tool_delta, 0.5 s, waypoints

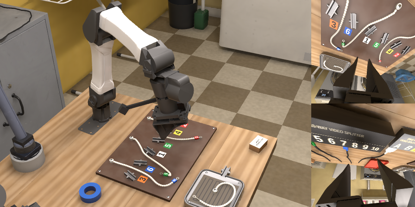R -322 789 538, 56 81 -19, 10 16 98, 75. L -2 790 965, 25 97 -1, 21 -5 98, 28. Camera 899, -2 58 82, 100 3 0

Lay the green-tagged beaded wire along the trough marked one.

L490419553489443471500
